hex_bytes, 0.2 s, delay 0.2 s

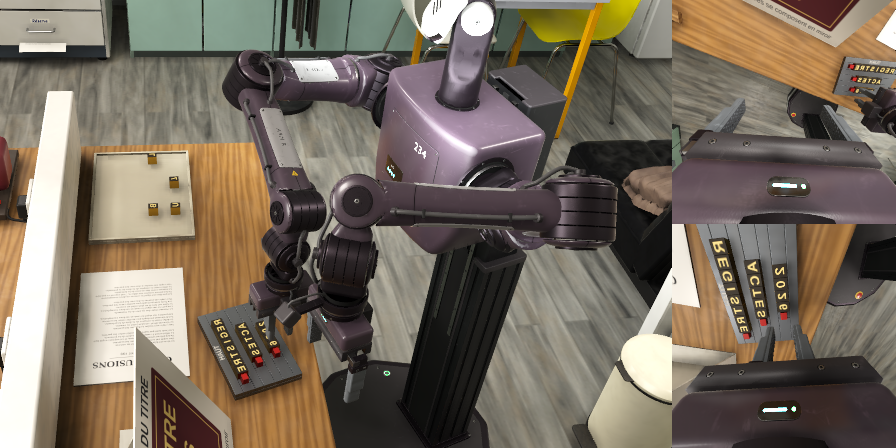R 6 1117 1015, 0 100 0, 89 0 45, 26. L 86 903 763, 0 100 0, -46 0 89, 110. Base. Camera 2029, 6 64 77, 99 -10 0

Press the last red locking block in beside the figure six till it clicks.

8D28D966E800800800C3A800800800800800800000800800800
